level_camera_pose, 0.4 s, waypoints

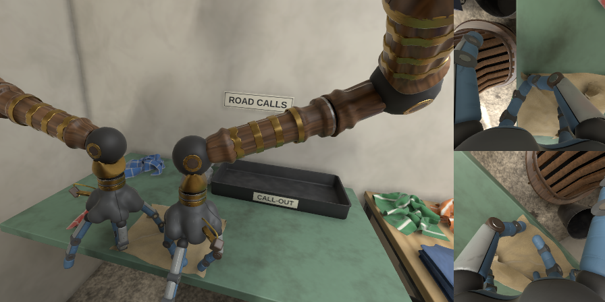R -58 459 415, 0 100 -1, -98 0 22, 25, tips 0 -22 179, 147 0 157, 0 22 179, -146 0 158. L -259 469 474, 0 100 0, -58 0 82, 0, tips 0 9 177, 116 0 177, 0 -6 175, -116 0 177. Base. Camera 485, 2 36 93, 100 -6 0
R486615354500600499402500522025t500500500i500500500m500500500r500500500 L435617369500600500442500582000t500500500i500500500m500500500r500500500 B500500500

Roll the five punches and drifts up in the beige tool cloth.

R486616353500600500402500522025t500501500i499500500r499500500 Lt500495497i500500499m500507496
